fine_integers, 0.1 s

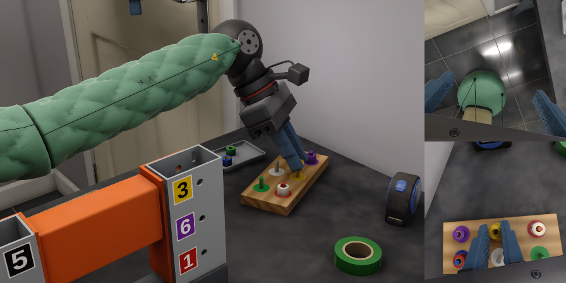R 894 -315 52, 45 -24 -86, -47 -88 0, 17. L 642 0 254, 0 0 -100, 0 -100 0, 110. Camera 706 -1126 507, 5 89 -45, 100 -8 -4
89362,-31491,5219,28312,-7054,7665,1689,64167,-23,25409,-31397,-12,29,11000

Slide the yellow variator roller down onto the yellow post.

89291,-31503,4258,28314,-7057,7667,0,64169,-11,25404,-31408,-15,16,11000
